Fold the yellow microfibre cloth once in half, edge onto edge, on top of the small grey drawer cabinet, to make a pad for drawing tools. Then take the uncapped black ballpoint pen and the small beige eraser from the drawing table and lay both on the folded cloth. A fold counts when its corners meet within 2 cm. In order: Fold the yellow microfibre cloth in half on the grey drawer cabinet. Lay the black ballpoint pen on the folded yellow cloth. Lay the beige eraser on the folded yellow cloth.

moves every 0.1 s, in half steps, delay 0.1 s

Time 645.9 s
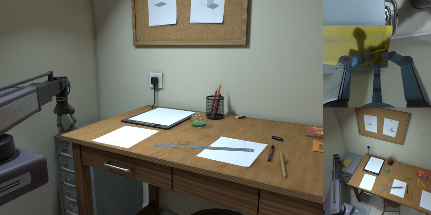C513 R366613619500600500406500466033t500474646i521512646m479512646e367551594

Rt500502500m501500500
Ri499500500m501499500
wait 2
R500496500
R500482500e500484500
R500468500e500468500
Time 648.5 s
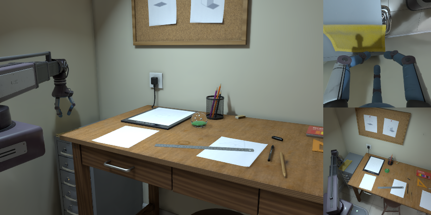C513 R366589620500600500406500466037t500474646i523513646m477513647e367529594

R500422500e500436500
R500424500e500436500
R500422500e500436500
R500422500e500436500
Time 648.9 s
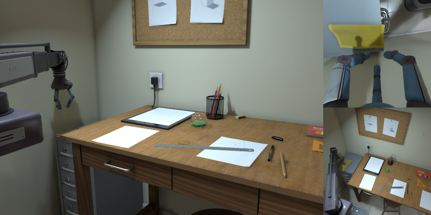C513 R366579620500600500406500466037t500474646i523513646m477513647e367519594

R500426500e500436500
R500436500e500436500
R500452500e500452500
hold
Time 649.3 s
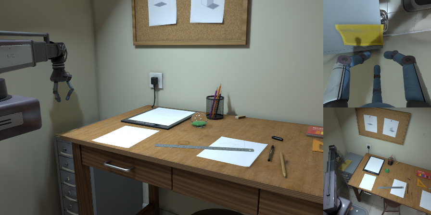C513 R366570620500600500406500466037t500474646i523513646m477513647e367509594

hold
hold
hold
R515500489500504500500
R531500478500510500500
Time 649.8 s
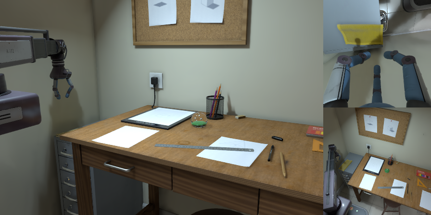C513 R366567620500600500406500466037t500474646i523513646m477513647e367506594

R556500463500518500500
R574500452500524500500
R575500450500526500500
R564500457500522500500
